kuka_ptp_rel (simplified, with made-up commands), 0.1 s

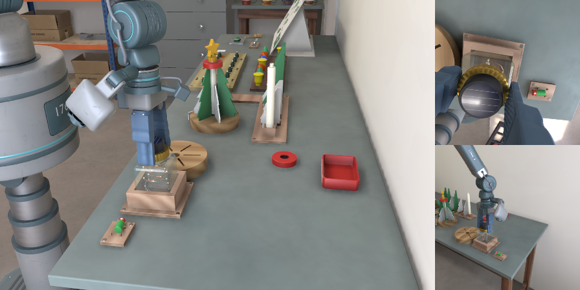R joints 31 42 107 -8 29 164, 480 -290 114, -1 -7 -100, -15 -99 7, 58. Torso joints 244. Base. Camera 721 -983 500, -13 88 -45, 99 14 -3

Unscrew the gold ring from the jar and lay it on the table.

PTP_REL {A1 0.03, A2 -0.01, A3 -0.14, A4 0.45, A5 -0.04, A6 -4.39}
GRIP(48.1)
